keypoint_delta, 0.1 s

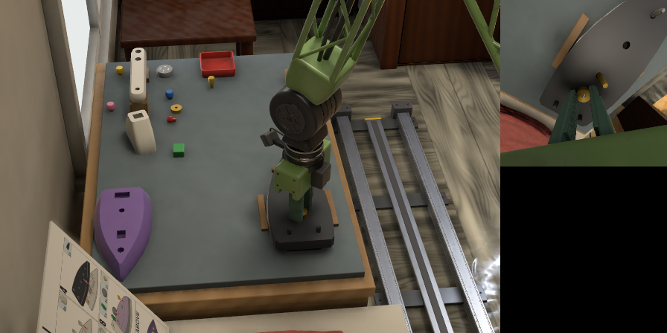R 83 1008 1044, 0 100 0, 54 0 84, 20. Base. Camera 1054, 0 65 76, 100 0 0

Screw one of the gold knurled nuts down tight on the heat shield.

R500499501497500513502500483
